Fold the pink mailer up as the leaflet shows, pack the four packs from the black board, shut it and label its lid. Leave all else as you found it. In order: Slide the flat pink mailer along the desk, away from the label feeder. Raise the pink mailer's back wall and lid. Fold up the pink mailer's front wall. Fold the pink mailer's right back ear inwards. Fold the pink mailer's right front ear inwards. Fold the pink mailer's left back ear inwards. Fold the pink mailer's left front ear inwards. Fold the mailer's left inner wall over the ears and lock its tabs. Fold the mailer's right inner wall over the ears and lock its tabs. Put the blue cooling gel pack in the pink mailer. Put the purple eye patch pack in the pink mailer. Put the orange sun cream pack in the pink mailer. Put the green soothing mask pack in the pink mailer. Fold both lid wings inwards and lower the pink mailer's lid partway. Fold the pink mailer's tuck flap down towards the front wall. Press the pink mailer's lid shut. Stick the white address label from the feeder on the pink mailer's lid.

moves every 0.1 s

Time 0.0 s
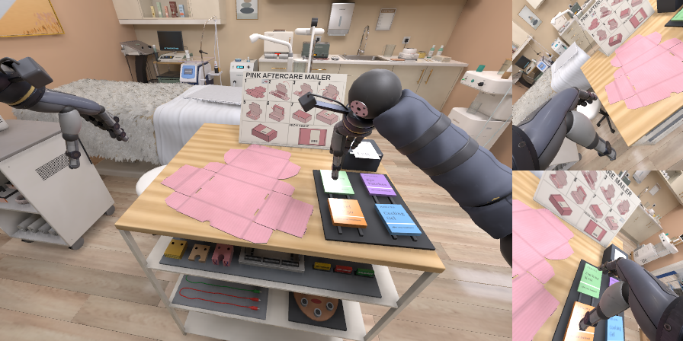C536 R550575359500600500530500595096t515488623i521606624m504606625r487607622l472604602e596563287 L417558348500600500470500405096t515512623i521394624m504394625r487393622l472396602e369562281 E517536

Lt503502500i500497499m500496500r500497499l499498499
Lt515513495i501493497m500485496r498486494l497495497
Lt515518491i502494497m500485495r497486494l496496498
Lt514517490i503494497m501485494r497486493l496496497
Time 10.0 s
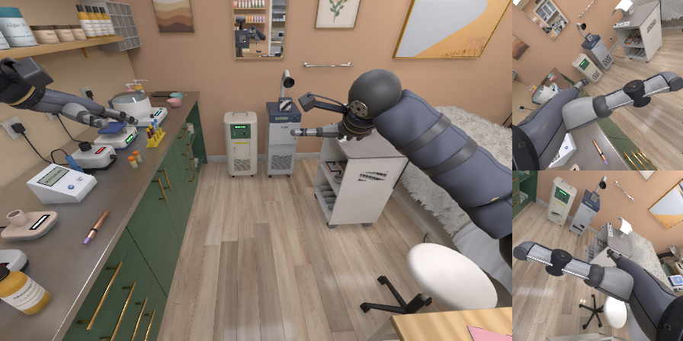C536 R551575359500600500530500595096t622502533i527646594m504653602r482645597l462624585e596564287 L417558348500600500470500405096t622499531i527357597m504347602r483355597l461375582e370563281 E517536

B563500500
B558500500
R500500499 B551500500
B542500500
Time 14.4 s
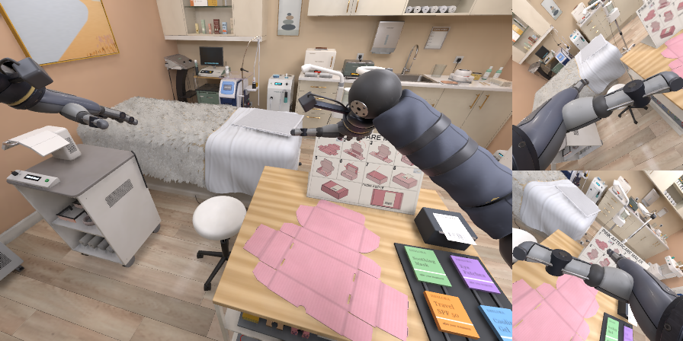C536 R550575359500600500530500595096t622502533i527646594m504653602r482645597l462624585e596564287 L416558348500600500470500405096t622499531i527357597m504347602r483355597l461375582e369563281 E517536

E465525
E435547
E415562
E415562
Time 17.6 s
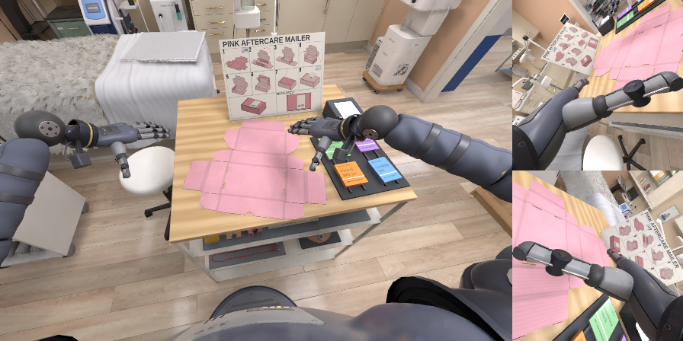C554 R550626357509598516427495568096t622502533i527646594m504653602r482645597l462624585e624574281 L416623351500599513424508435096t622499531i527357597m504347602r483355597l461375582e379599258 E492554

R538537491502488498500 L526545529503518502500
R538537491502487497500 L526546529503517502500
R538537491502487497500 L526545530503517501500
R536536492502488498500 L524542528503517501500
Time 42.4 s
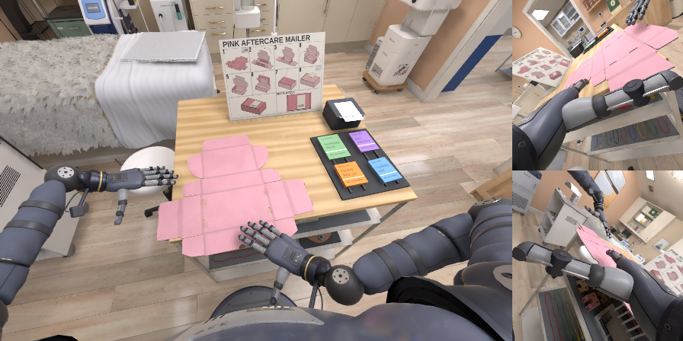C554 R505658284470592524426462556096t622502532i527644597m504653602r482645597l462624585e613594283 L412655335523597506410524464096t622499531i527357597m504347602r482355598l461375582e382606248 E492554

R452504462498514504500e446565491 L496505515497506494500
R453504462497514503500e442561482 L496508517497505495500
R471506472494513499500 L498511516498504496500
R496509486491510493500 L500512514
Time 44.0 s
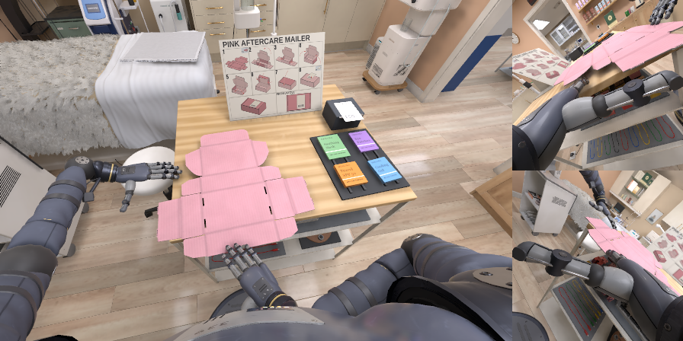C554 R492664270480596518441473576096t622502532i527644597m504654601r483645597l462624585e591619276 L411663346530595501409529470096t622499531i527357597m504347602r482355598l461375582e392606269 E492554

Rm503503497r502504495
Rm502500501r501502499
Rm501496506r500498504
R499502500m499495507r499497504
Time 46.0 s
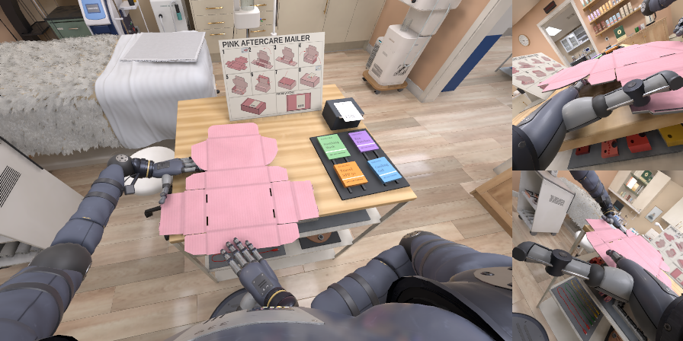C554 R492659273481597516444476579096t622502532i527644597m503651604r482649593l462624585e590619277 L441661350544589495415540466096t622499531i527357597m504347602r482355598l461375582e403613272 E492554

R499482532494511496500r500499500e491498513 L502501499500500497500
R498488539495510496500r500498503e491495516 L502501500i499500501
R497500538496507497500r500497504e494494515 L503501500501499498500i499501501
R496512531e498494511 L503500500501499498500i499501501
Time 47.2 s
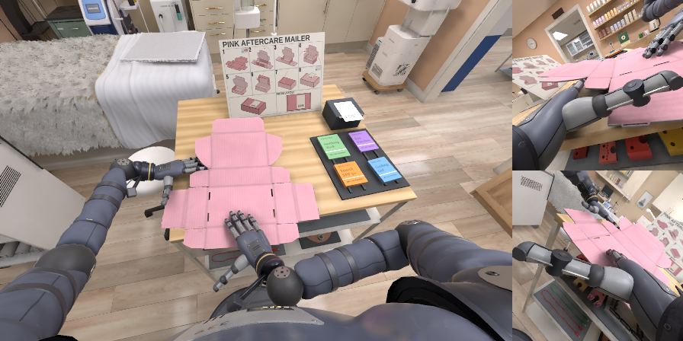C554 R490662292485597517454478586096t622502532i527643597m504657597r482648594l462624585e588617283 L443662350550587495418545464096t622499531i529356595m504347602r482355598l461375582e405614272 E492554

R502515498i499494507m501489512r500489512 L502500500i504502502
R502521498i499494507m501489512r499491510 L502502500i501501502
R503522497i499496506m501490511r499493507 L505500502503501501500i499499499
Ri499495506m501491510r499493508 L509497507505501502500i498496495
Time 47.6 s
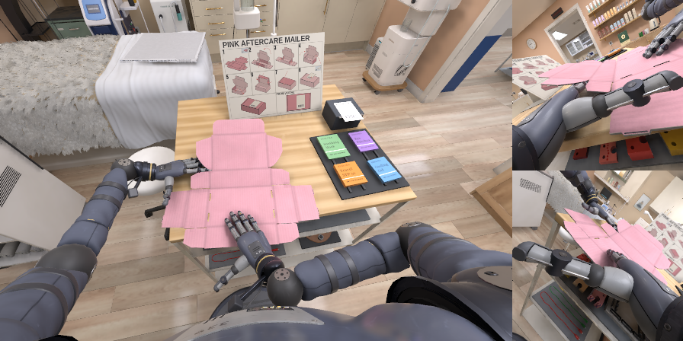C554 R490663293483597519455475586096t622501532i527645595m504657597r482648593l462624584e588618282 L444663351549587497418545465096t622499531i527361602m504347602r482355598l461375582e405614272 E492554

Ri499493508m502491511r500491510 L512496510506502503500i497495493e500499501
Ri500495506m503491511r501489512l499499501 L515495511506502504500i498495493e500498502
Ri502496505m505490512r502490512l498498502 L512495508504501503500i500492490e501500501
Ri503497503m507489512r503490512l497498502 Li502490488e501501499
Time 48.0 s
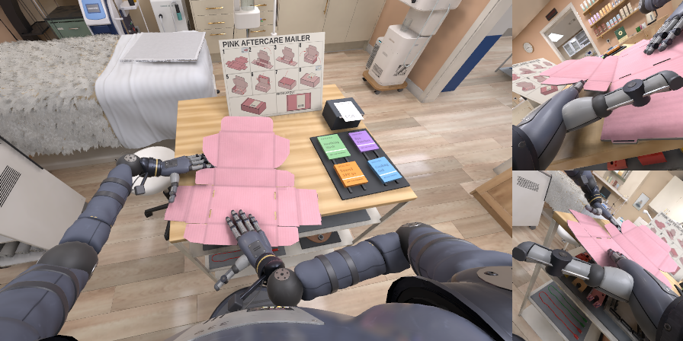C554 R491664293484597520456475586096t622501532i526647593m502659595r481649592l461624584e589618282 L447661354545589501416543468096t622499531i525360600m504347602r482355598l461375582e405614273 E492554

Ri505498502m508489513r504490512l496497502 Li504490488
Ri505498502m510489513r505490512l495497503 Li504492489
Ri504495506m511489512r506490512l495496504 Li503493491
Ri502492509m512489513l497495505 Li501495494
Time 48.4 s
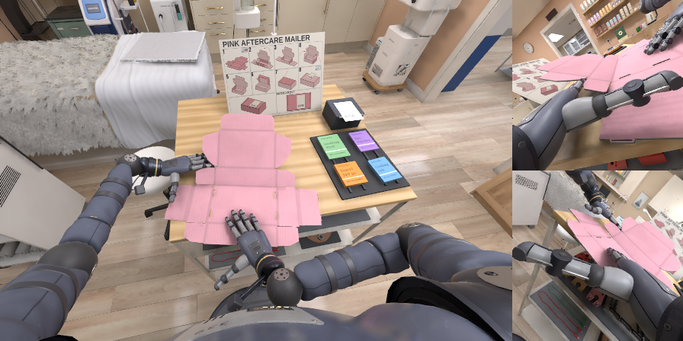C554 R491664293484597520457475587096t622501532i529647593m505659595r482650592l459624584e588618282 L447661354546589501416544469096t622499531i528357596m504347602r482355598l461375582e405614273 E492554

Ri500490511l498496504 Li499499499
Ri497490511m507489512r504490512l500497503 L503498504502501501500i497500501
Ri496490511m503489513r504490512l501497504 L502496514502503500500i496501502
Ri494490511m500489513r503490512l503497504 L501493521502506499500i497500500
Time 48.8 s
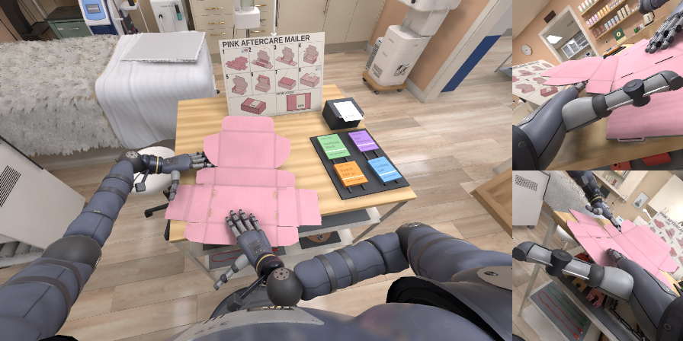C554 R491663293484597520457475587096t622501532i528646594m507658596r482649593l459623585e588618282 L448661356545589501415544471096t622499531i526362602m504347602r482355598l461375582e407612276 E492554

Ri494490511m498489513l503497503 L503484513502509500500i497494493
Ri494490511m496489513r503491510l503500500 L505477499502512501500i500490488
Ri494490511m495489513r504493508 L507476487502513502500i503490488
Rm495489512l502499501 L508480481501512503500i508491488
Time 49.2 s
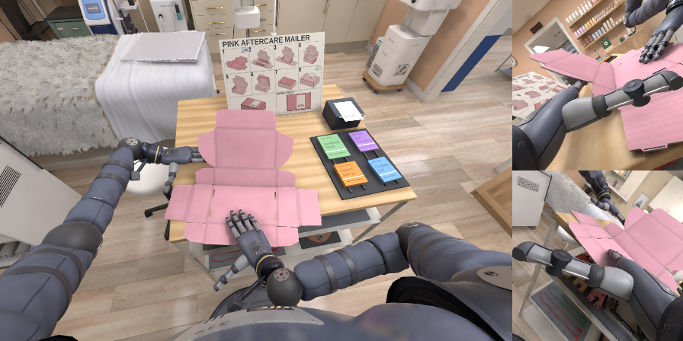C554 R490663293484597520456475586096t622501532i525646594m503658596r480649592l462624584e588618282 L450652355544590496411543488096t622499531i523355594m504347602r482355598l461375582e408608282 E492554

Ri497491510r508490512 L509487476500507503500i512494491
Ri500492509m499489513r510490512l499497503 L509493476500503502500i511498497
Ri502492508m501489512r511490511l498497504 L505497485i509505506
Ri504493508m502489513r512490511l497497504 Li504506507
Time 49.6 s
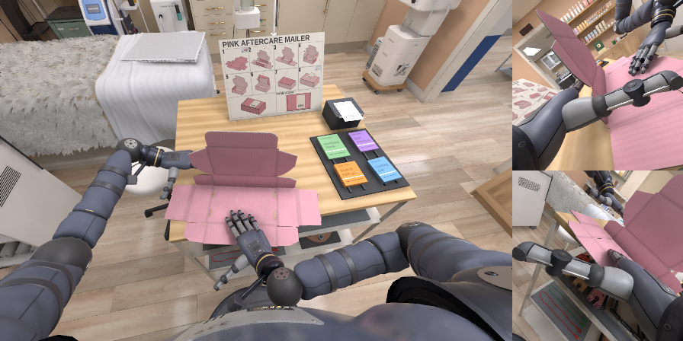C554 R490663293484597519455475586096t622501532i526646594m504658596r483649593l461623585e588618282 L452649348541591494409541491096t622499531i533353592m504347602r482355598l461375582e403611275 E492554

Ri504492509m502489513l496496504 Li498508510
Ri504489511m502489513r509489511l495496504 Li492507509
Ri503490511r506489512l494498501 Li489505506
Ri502490511m500489513r502489512l494500499 Li489504504
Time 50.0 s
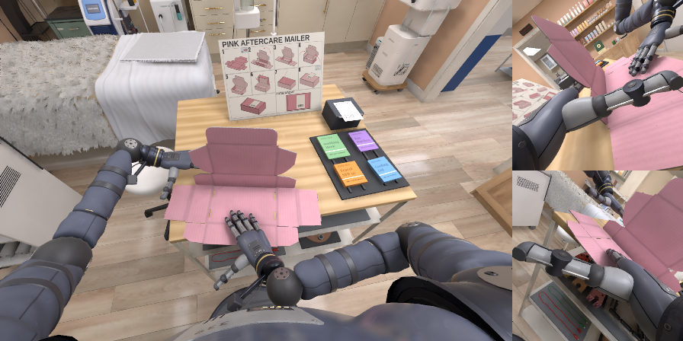C554 R490663293484597520456475586096t622501532i528645595m506658597r486648594l458623586e588618282 L452649347542591494409541491096t622499531i524360600m504347602r482355598l461375582e403611275 E492554

Ri500489511m499489513r499489512l496502496 Li494500500
Ri499491509m498489512r496489512l498503496 L501501493i502497497
Ri499492508m497489512r494489512l503504495 L504501480500501501500i511493493
Ri499490510m498489512r494489512l506504495 L506505470499501501500i512492490
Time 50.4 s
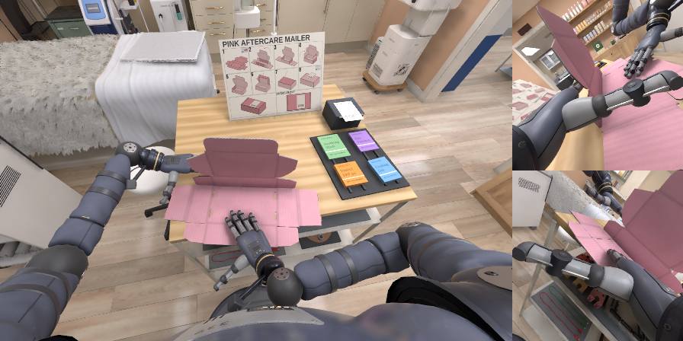C554 R490663293483597519455475586096t622501532i526645595m503658597r482648593l457625582e588618282 L453649343541591494409540491096t622499531i521357597m504347602r482355598l461375582e402613271 E492554

Ri501490511r494489512l504502498 L507509468497501500500i512494491
Ri503490510m502489512r496489512l502500500 L507514472496501501500i511498495
Ri505489511m504489513r498489512 L505518478495501505500i510503502
Ri507489511m506489512r500489512l500498502 L503519485497502510500i506510511
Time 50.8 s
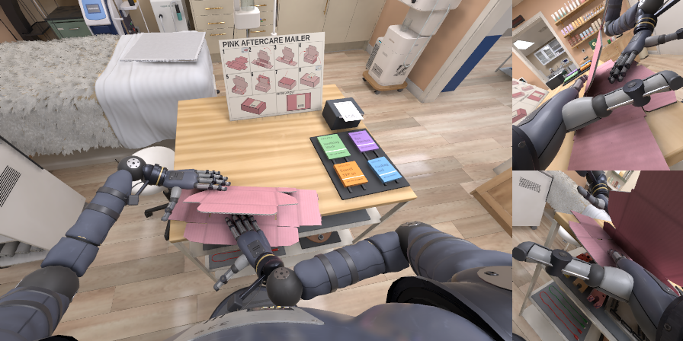C554 R490663293484597519455475586096t622501532i526645594m503658596r481648593l461626582e588618282 L455655331536592488407535490096t622499531i534351588m504347602r482355598l461375582e399616262 E492554

Ri509490510m508489512r501489512l501498503 L500515492500503514500i499507510
Ri509490510m508489512r501489512 L499512496501502513500i492506509e494494502
Rm507489512 L500511497500502509500i488506510
Ri506491509r498489512l500499501 Li488508512m502503504
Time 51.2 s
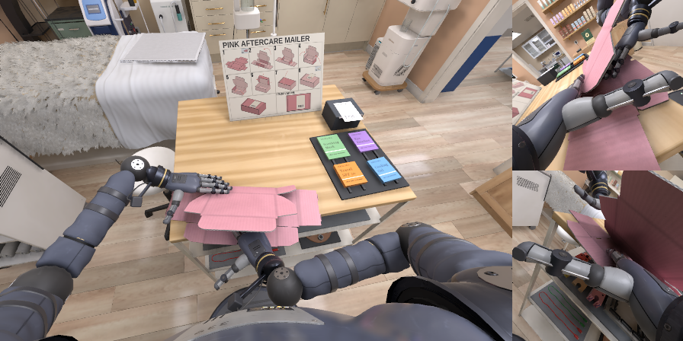C554 R490664294484597520456475586096t622501532i530645595m506658596r484648593l462624584e588618282 L455657330528595488404527491096t622499531i528347582m502344598r482355598l461375582e397615262 E492554

Ri503491509m503489512r495489512l498500499 Li489508512m504504506
Ri500492509m501489512r493489512l496501498 Li496509512m507504506
Ri497492509m499489512r491488512l495500499 Li506509513m509507508
Ri496493509m498489512r490488512l499499501 Li510509513m510511512
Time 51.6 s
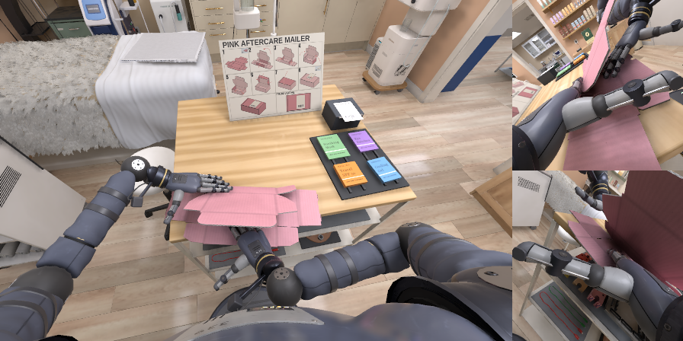C554 R490664293484597519455475586096t622501532i527646594m504658596r481649593l458624583e588618282 L455657330528595488404527491096t622499531i521349585m504343598r482355598l461375582e397615262 E492554

Ri496492509m499490512l503499502 Li510509513m510510511
Ri498490510m501490511 Li510510512m509512512
Ri502494507m504491511r496489512l504498502 Li510510512m506512512
Ri505491509m507490511r499489512l502499502 Li510510512m503512512
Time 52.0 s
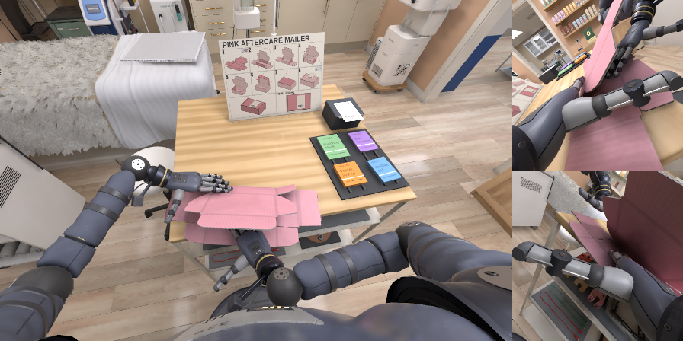C554 R490664293484597519454475585096t622501532i525646594m502658595r479649593l462624584e588618282 L455657330528595488404527489096t622499531i525350588m508345600r482355598l461375582e397615262 E492554

Ri507489511m509491511r501489512l501499501 Li510508510m499512512
Ri508489511m511490511r503490512l499498502 Lm496512512
Ri507489511m510491511r502489512l494502496 Li510507509m494511512
Rm508490511l492502496 Lm492511511
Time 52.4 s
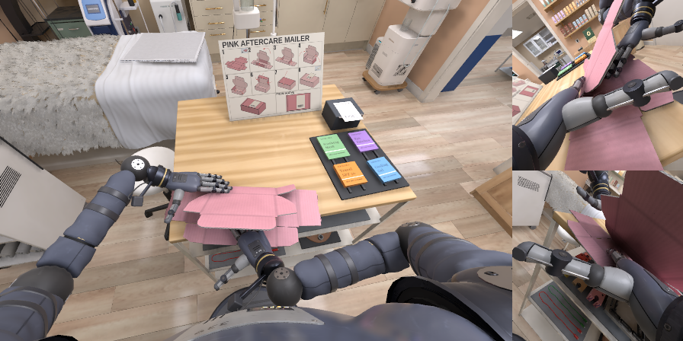C554 R490664293484597519456475586096t622501532i530645594m507658596r484648593l460624584e588618282 L455657330528595488404527489096t622499531i526350587m503346602r482355598l461375582e397615262 E492554

Ri503490510m505490512r498489512l491502496 L499506497500503501500m494511511
Ri500491510m502489513r495489512l494502496 L500502498499502494500i510509512m498509509
Ri497492509m499489512r492489512l501503497 L499494506501502490500i509511512m504506506
Ri494492509m496489513r490488512l506501501 L495483520505502492500i509511512m509500500
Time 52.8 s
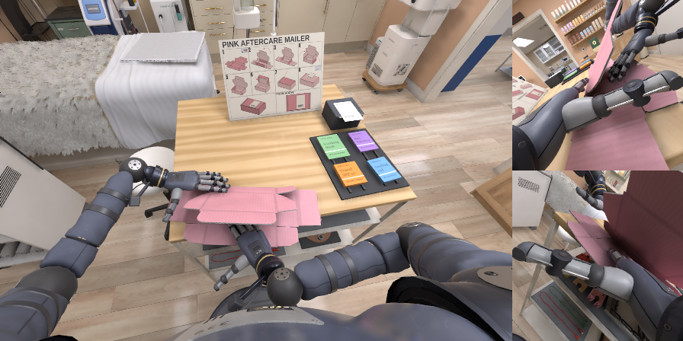C554 R490664293483597519455475586096t622501532i527645594m505658596r482649593l455626580e588618282 L456655332539591488408538489096t622499531i532357597m502355610r482355598l461375582e398616262 E492554

Ri494491510m495489513r490488512l507499503 L492480534507501496500i504510510m508494493
Ri496491510l505498504 L491487544506500499500i496507508m502493493
Ri500490511m501489513r496489512l502500500 L484497543503499501500i489502502m498495495
Ri504489511m505489513r500489512l500500499 L472503537501497502500i490495496
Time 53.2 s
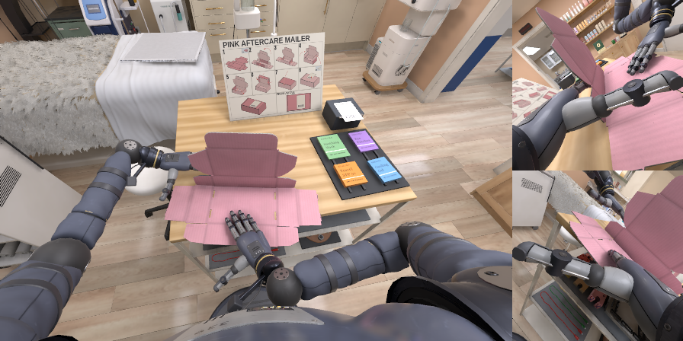C554 R490663293484597519454475585096t622501532i523646594m501658596r478648593l461624584e588618282 L450650349541591494409540490096t622499531i526364605m505347602r482355598l461375582e403611274 E492554

Ri507489512m509489513r504490512 L471505524500497502500i496493492
Ri509489511m511489512r506490512l499503496 L484504511i501495494
Ri509488511m511489512r506490512l497503496 Li503496495
Ri507489511l497503496 L499501501i502496495
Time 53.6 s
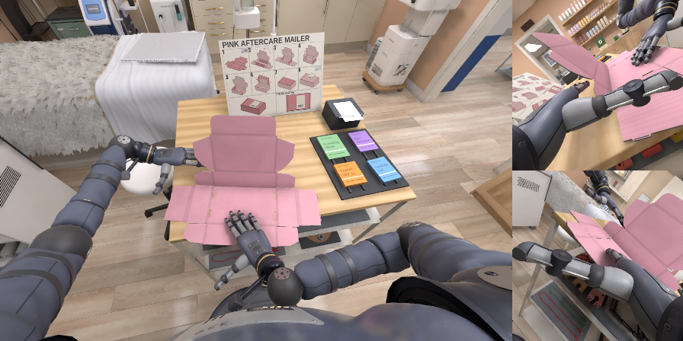C554 R490664293483597519456475586096t622501532i531645595m508658597r486648593l459626581e588618282 L444651353540592495409539489096t622499531i526357598m505347602r482355598l461375582e403607280 E492554

Ri503489511m505489512r500490511l500501499 Li501496495
Ri499490511m500489513r494491510l502499501 Li501497497
Ri494490511m496489513r490491510
Ri492490511m493489513r490489511l501498503 L497502501i500499499
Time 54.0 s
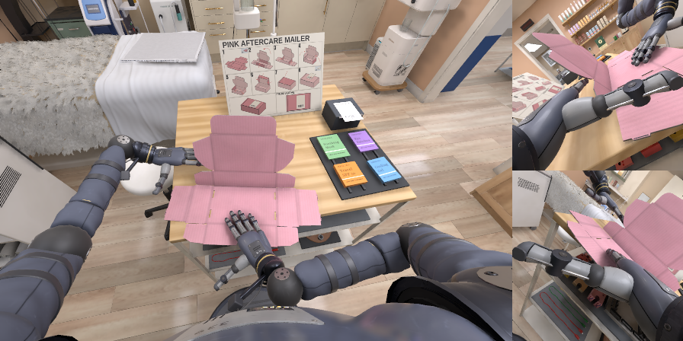C554 R490664293483597519456475586096t622501532i528645595m506658596r483649593l461625582e588618282 L444651353539592495408539489096t622499531i527355595m505347602r482355598l461375582e403607279 E492554

Ri492490510m493489512r490488512l501498503 L497503501i500502502
R503516496491499494500
Ri499490511m499489513r496489512
R505517497i504489511m505489512r501489512
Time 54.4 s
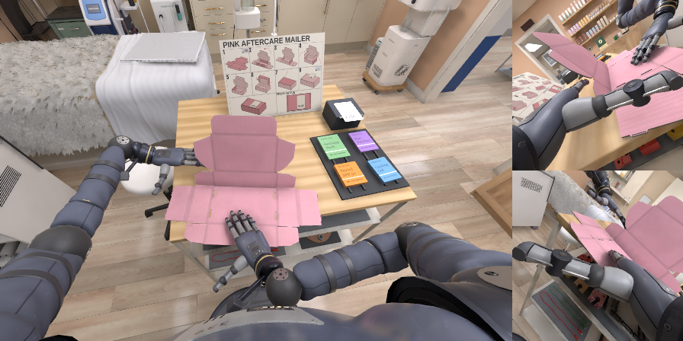C554 R490663293484597520454475585096t622501532i522645595m499658596r477648593l462623585e588618282 L443652353540592495409539489096t622499531i527357597m505347602r482355598l461375582e404607280 E492554

R506517497i509489511m510489512r506490512l498500499 L502501501
Ri509489511m512489513r509490512l496501497 L511499497
Ri509488511m512488512r509490511l495501497 L523497490500501500500
Ri507489511m509488512l499500500 L523497480500502499500
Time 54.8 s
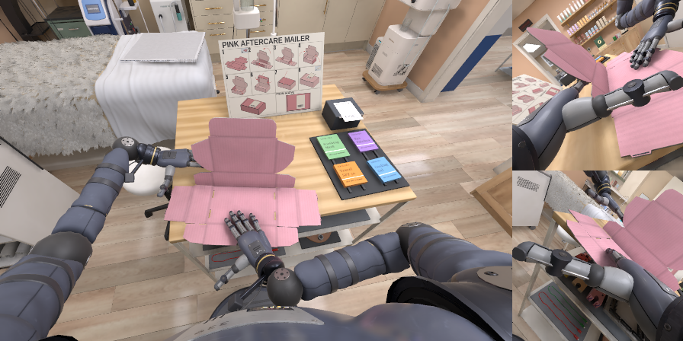C554 R490664293483597520456475586096t622501532i531644595m509657597r487648594l457624582e588618282 L449651349539592495408539490096t622499531i527357597m505347602r482355598l461375582e403609277 E492554

R501516494i503489511m504489513r501490511l503499502 L516498471500502498500
Ri497490510m498489512r495489512 L510502466499502498500
Ri492490511m493489513r490489512l503499502 L507507466497501499500e488510472
Ri489490510m490493508r490488512l502499502 L506515470495501501500i502499499e491507477
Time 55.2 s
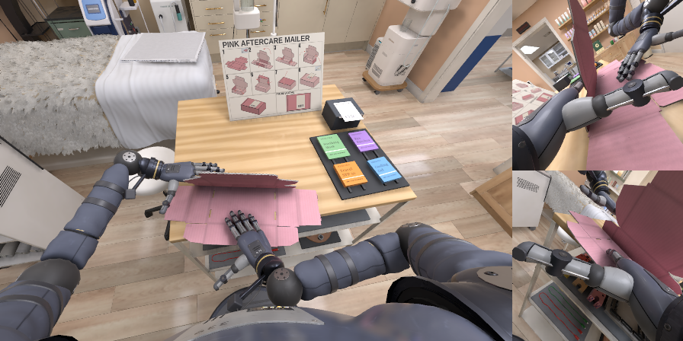C554 R490663293483597520456475586096t622501532i528644596m506657598r483648594l461623584e588618282 L454651337540591493409540490096t622499531i525357597m505347602r482355598l461375582e399615265 E492554

Ri490491509m490497503r490488512l501500501 L505521475494501504500i503499499
Ri494491509m494501498 L504521483496502509500i505500501
Ri500491509m499503495r498489512 L501518491499503515500i505503504
Ri506491510m506504494r504490512l499502498 L501514496501503514500i507507509
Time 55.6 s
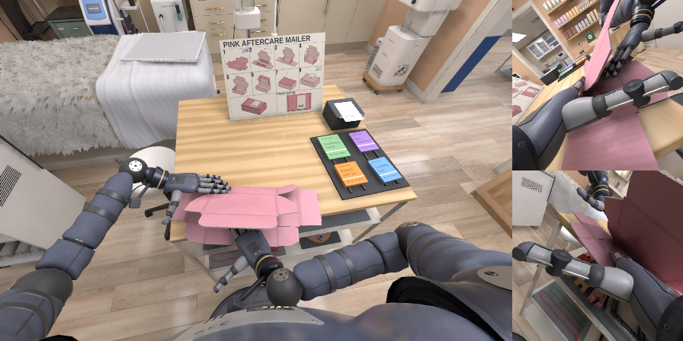C554 R490664293484597519454475585096t622501532i521646593m499659595r477649592l462624584e588618283 L454657330529595489405528490096t622499531i526349586m504344599r482355598l461375582e397615261 E492554

Ri510490510m511504493r509490512l497503496 Li509509512
Ri510490511m512504494r512490512l495502496 Li510510513m500505506
Ri509489511m512502495r512490512l494502496 Lm500507508
Ri508490511m503499502r509490512l500499501 Lm500508508
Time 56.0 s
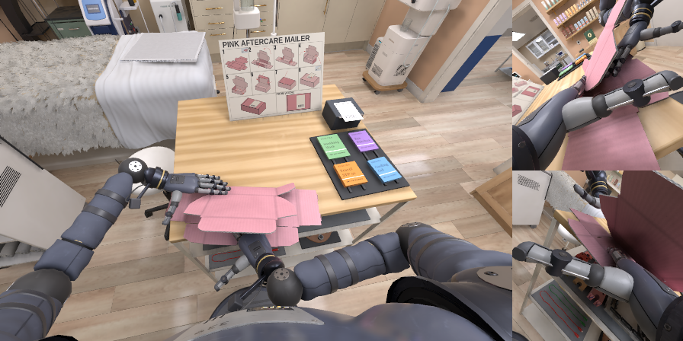C554 R491664293484597519456476586096t622501532i530647591m513662589r486651590l456627580e588618282 L454658330530595489405529489096t622499531i529350587m505346601r482355598l461375582e397615261 E492554

Ri505489511m495493510r504490512l504497504 Li507510513m500507508
Ri501490511m492492512r499490513 L501511496i506510513m499508508
Ri497490511m489490513r493490513l506495507 Li505510512
Ri494492509m488489513r490489513l506494508 Li504510513
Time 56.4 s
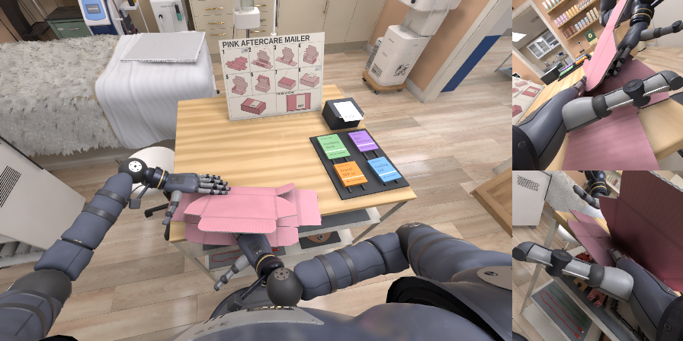C554 R490664293484597519456476586096t622501532i528646593m507659595r483650592l461624584e588618282 L454657330530595489405529489096t622499531i528351589m504347602r482355598l461375582e397615261 E492554

Ri493493508m488489513r490490511l505494508 Li503509512
Ri495496506m488489512r491491509l503493508
Ri499496505m490488512r495492509l500496504 Li504510512m502506506
Ri504496505m492489512r499490512l497501499 Li504510512m503506506
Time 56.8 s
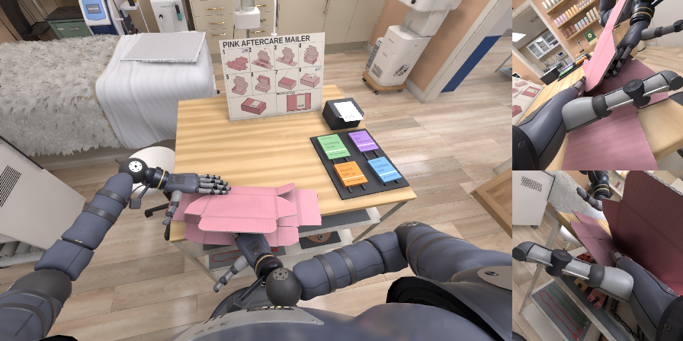C554 R490664293485597520454476585096t622501532i522646593m501658596r477649592l461623586e588618283 L454657330530595489405529489096t622499531i527350588m503347602r482355598l461375582e397615261 E492554

Ri508493508m496489512r504490512l496502496 Li505510513m504506507
Ri510493508m499490512r508491512l497502496 Li505510512m505505506
Ri510493508m501489512r511492510l498502496 Lm505504506
Ri510492509m501489513r512492510l503500501 Li505510513m505506507
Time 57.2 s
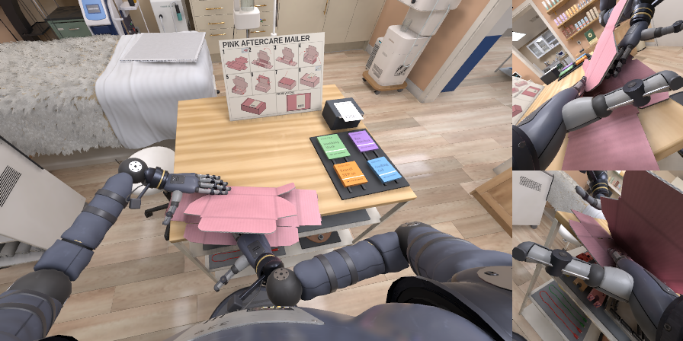C554 R490664293484597519455476586096t622501532i528647593m506659595r483650592l457625581e588618282 L454657330530595489405529489096t622499531i528350588m505346602r482355598l461375582e397615261 E492554

Ri509491510m499489513r510492509l504498503
Ri506489511m496490511r507492509l504498504 Lm504504504
Ri502489511m491489512r503495507l502498503 Li504509512m503501501
Ri499490511m488490511r498498502l501497504 Li503509512m502499498
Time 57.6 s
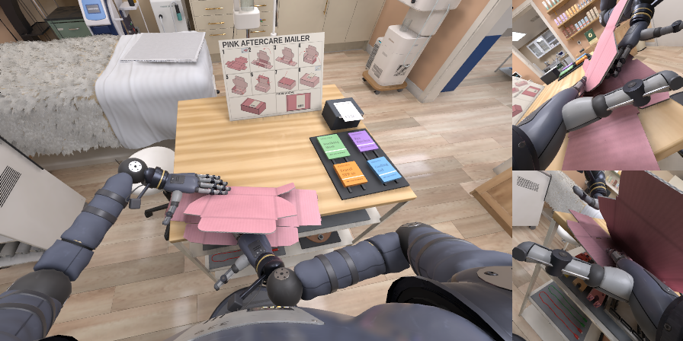C554 R490664293484597519456475586096t622501532i530645594m508658596r485649593l461624584e588618282 L454657330530595489405529489096t622499531i528350588m505346601r482355598l461375582e397615261 E492554

Ri496490511m488492509r494501499l500497504 L501508498499503503500i502509512m502498496
Ri494490511m488494508r493502497l499497503 L502503499499502496500m501498496
Ri495490511m489494507r493502495l498499501 L501494506501501493500m500501500
Ri497490511m491493508r495501497l498503496 L498486515504501494500i503508510m498502503
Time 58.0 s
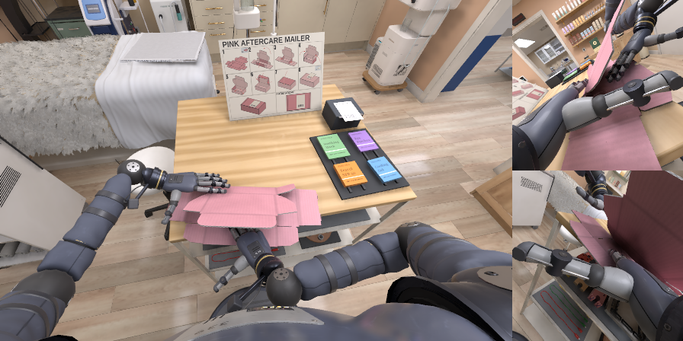C554 R490664292484597519454476585096t622501532i524647592m501659594r477651589l458624584e588618282 L455655331539591489408538488096t622499531i528356597m506345599r482355598l461375582e398616260 E492554

Ri500490512m494489513r500497504l500503496 L494483524505501497500i504504504
Ri504490512m497489513r505494509l503504495 L493485529505501499500i502497496
Ri508490512m501490513r508493510l504504495 L493491529504500500500i498496494
Ri510491511m504490513r512491511l503500500 L494496526i495495495m500500501
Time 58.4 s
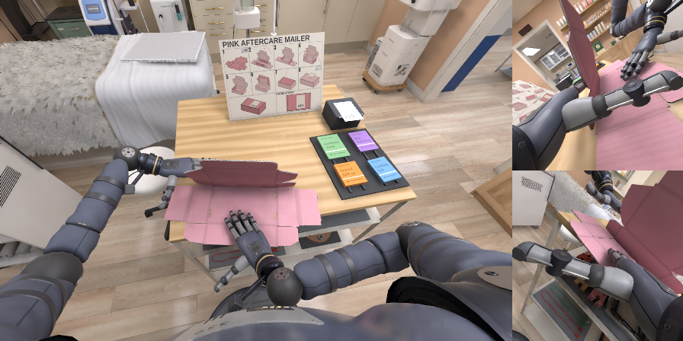C554 R490664293484597519454476586096t622501532i527648592m504660593r481650590l461628578e588618282 L452650342541591494409541491096t622499531i528357597m505346601r482355598l461375582e400614268 E492554

Ri510491510m504489513r512490512l501498504 L494500521501500501500i494496494
Ri508492508r511490512 L494503517500499501500i498496495
Ri504496505m498489513r507490511 L495504513i501501501
Ri500501500m493489513r503490512l500498502 L495504512500498501500i502503504
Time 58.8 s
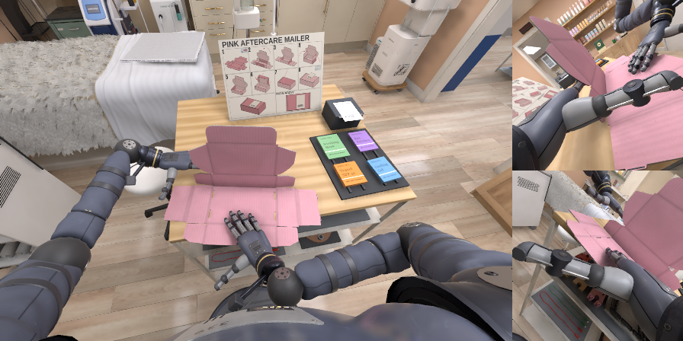C554 R490664293483597519456476586096t622501532i532646594m509658595r486649592l461626582e588618282 L451650348541591494409540490096t622499531i525353593m505346602r482355598l461375582e402611275 E492554

Ri496503496m489489513r499489512l500498503 L496505512500498501500i502503504
Ri492504495m488489513r495489512l500497503 L496505511500498501500m500500499
Ri491504494m488489513r494489512l500496505 L497504508
Ri493502496r496489512l500497504 Lm500500499
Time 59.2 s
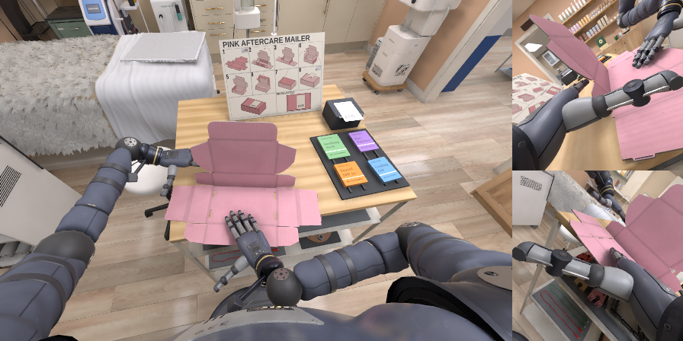C554 R490664292485597519454476586096t622501532i522651587m502660594r479650590l459625583e588618282 L450652352540592495409539488096t622499531i527356597m505347602r482355598l461375582e405610278 E492554

Ri501496505m492489513r499490512l501495506
Ri505494509m495489513r502490512l502497504
Ri505494508m499489513r506491512l502500500 Lm500500501
Ri506492510m502489513r509490512l503501499 L500501502
